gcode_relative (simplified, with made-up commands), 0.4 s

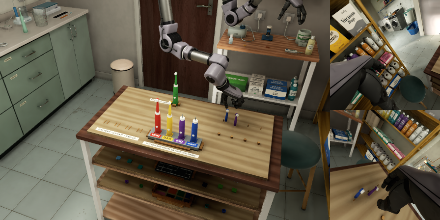R 505 -227 152, 2 2 -100, 67 74 3, 31, tips 15 24 124, 22 70 125, 5 70 125, -11 40 66, -27 38 60. L 520 278 461, 0 0 -100, -100 0 0, 96, tips 15 12 123, 26 -105 124, 5 -106 125, -16 -106 122, -40 -102 103. Base. Camera 1024 -1324 953, -54 61 -58, 75 66 0

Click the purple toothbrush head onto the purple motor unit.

T1 G91 G1 X12.7 Y30.7 Z-31.2 A1.5 B-0.8 C-4.8 S30.7
